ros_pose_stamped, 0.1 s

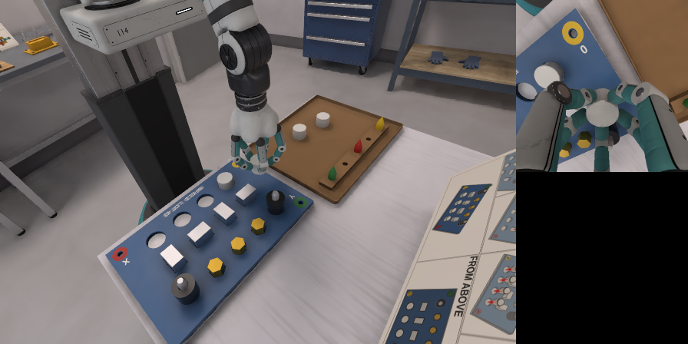R 548 -16 97, 0 0 -100, 100 4 1, 33, tips 0 -24 146, 24 -8 145, 14 20 146, -15 20 146, -23 -8 146. Camera 874 -326 513, -51 48 -71, 74 67 -8
pose: {position: {x: 0.5482, y: -0.0157, z: 0.0968}, orientation: {x: 0.692, y: 0.721, z: 0.002, w: 0.001}}
gripper: {position: 0.0332}
thumb: {thumb_x: 0.0000, thumb_y: -0.0241, thumb_z: 0.1460}
index: {index_x: 0.0236, index_y: -0.0075, index_z: 0.1455}
middle: {middle_x: 0.0145, middle_y: 0.0204, middle_z: 0.1460}
ring: {ring_x: -0.0147, ring_y: 0.0199, ring_z: 0.1463}
little: {little_x: -0.0229, little_y: -0.0076, little_z: 0.1457}

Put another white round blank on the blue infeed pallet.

pose: {position: {x: 0.5238, y: -0.0622, z: 0.0960}, orientation: {x: 0.692, y: 0.722, z: -0.001, w: 0.002}}
gripper: {position: 0.0186}
thumb: {thumb_x: 0.0000, thumb_y: 0.0006, thumb_z: 0.1316}
index: {index_x: -0.0079, index_y: 0.0019, index_z: 0.1237}
middle: {middle_x: -0.0054, middle_y: -0.0074, middle_z: 0.1232}
ring: {ring_x: 0.0060, ring_y: -0.0077, ring_z: 0.1236}
little: {little_x: 0.0088, little_y: 0.0031, little_z: 0.1236}
